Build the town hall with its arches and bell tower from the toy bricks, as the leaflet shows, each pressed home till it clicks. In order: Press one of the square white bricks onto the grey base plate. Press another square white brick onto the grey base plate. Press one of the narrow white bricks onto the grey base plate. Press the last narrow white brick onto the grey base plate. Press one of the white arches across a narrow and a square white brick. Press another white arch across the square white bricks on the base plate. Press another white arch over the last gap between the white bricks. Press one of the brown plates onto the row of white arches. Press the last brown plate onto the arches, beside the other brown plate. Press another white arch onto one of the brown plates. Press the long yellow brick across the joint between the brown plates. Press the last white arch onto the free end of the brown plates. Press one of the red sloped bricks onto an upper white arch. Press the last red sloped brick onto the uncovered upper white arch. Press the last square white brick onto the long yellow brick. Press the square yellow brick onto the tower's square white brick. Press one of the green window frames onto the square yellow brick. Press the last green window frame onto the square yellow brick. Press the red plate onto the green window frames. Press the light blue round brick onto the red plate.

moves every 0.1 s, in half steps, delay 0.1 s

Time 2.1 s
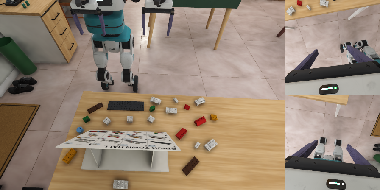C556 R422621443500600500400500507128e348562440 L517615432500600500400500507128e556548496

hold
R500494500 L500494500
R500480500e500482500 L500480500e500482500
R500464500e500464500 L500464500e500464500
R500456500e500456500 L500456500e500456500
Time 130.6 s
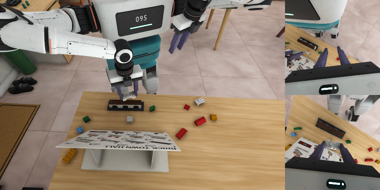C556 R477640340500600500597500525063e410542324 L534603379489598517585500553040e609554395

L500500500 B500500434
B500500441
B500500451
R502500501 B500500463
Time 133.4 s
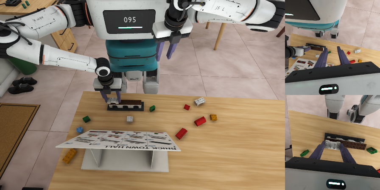C556 R455668350500600500600500498063e393560338 L520603367495598519596500527040e596554360

R500500500
hold
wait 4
R502500504
R503500507
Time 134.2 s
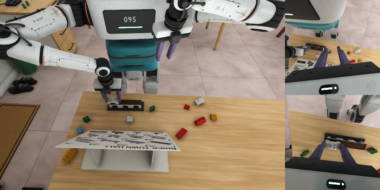C556 R455668350500600500600500498063e392561338 L520603367495598519596500527040e596554360

R504502505
hold
R500502500
hold
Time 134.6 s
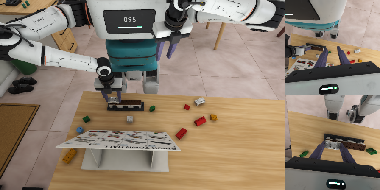C556 R456668351500600500600500498063e393562337 L520603367495598519596500527040e596554360

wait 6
R500502500
R500504500
R500506500
R500506500
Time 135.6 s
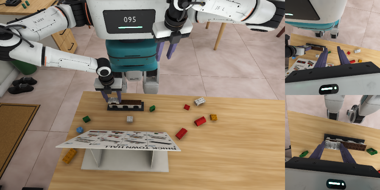C556 R456669351500600500600500498063e393562337 L520603367495598519596500527040e596554360

R500508500
R500512500
R500518500
hold
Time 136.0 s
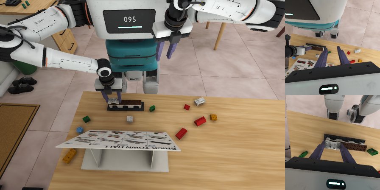C556 R456670351500600500600500498063e393563337 L520602367495598519596500527040e596553360

hold
R500506500
R500500500
hold
hold
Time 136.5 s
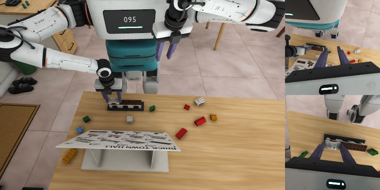C556 R456670351500600500600500498063e393563337 L520603367495598519596500527040e596554360

hold
R500500500500500500511
hold
hold
hold
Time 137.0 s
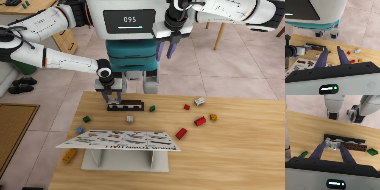C556 R456670351500600500600500498072e393563337 L520602367495598519596500527040e596554360

hold
hold
R493480496
R485462487500498500500
R468460469498484499500
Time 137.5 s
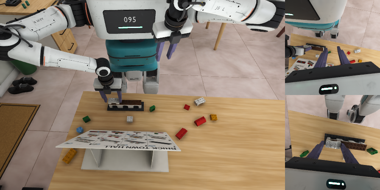C556 R454667351500600500600500498074e392562338 L520603367495598519596500527040e596554360

R450464452497466501500e431486542
R436470440496452499500e414500556
R428476432494444498500e414512563
R425480428491438499500e419512566
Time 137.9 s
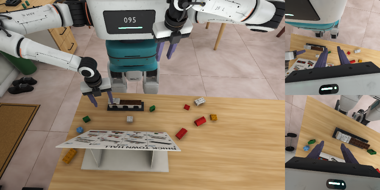C556 R443660339502600497597499526074e377558347 L520603367495598519596500527040e596554360

R429482430491436496500e431520567
R436482433492436494500e440526564
R441484437490434493500e456520555
R446484440490434493500
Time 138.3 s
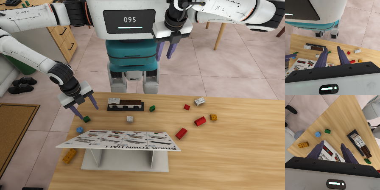C556 R428655324508599493574499568074e361563362 L520603367495598519596500527040e596554360

R451484440491436492500
R458484440494434491500
R461486440496434492500
R464488439497434493500
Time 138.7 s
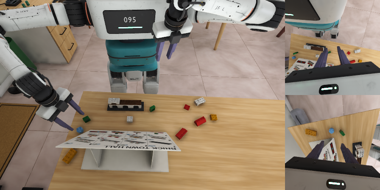C556 R417652311519598494532499595074e356565369 L520602367495598519596500527040e596554360

R469490438499432494500
R473492436498432496500e536496450
R475494433498432499500
R479500431498432503500
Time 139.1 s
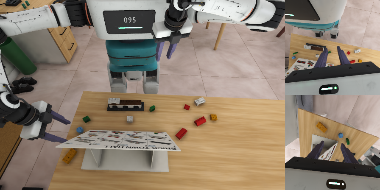C556 R410650297523597505482499598074e361566361 L520603367495598519596500527040e596554360

R485514432497432505500
R489536442496432507500
R491556453494434506500
R493566467494440506500
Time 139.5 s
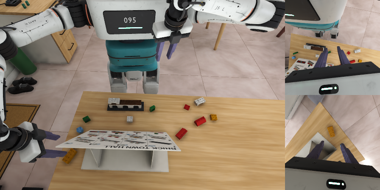C556 R408655284516598514435500576074e376570346 L520603367495598519596500527040e596554360

R493568481494448506500
R495562489492462504500
R496548495493478503500
R498526499497490501500
